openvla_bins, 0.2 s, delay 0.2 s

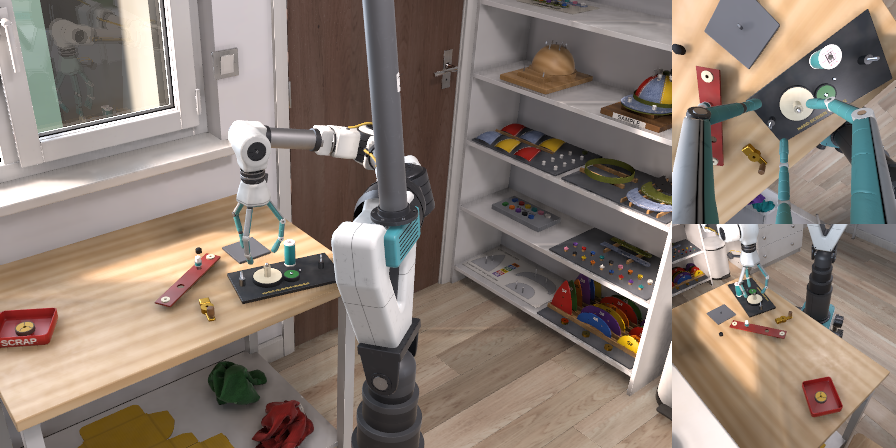R -204 69 1888, -1 87 49, 74 34 -58, 77, tips 0 -45 199, 39 22 200, -39 22 199. Base. Camera 1854, 1 -87 -49

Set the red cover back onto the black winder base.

87 139 132 129 109 118 114 128 128 128 128 128 128 128 128 128 128 128 128
